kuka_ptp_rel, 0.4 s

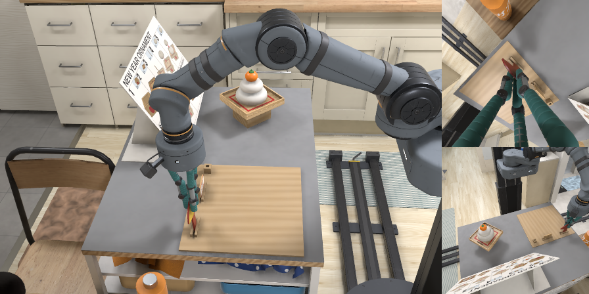R joints -40 34 55 71 -18 67 78, 626 155 91, -5 0 -100, 100 1 -5, 9. Torso joints 863. Camera 437 951 892, 11 -78 -62, -99 -10 -5

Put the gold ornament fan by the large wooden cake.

PTP_REL {A1 0.47, A2 -0.47, A3 -1.72, A4 0.09, A5 -0.64, A6 1.97, A7 -0.63}
GRIP(0.0)
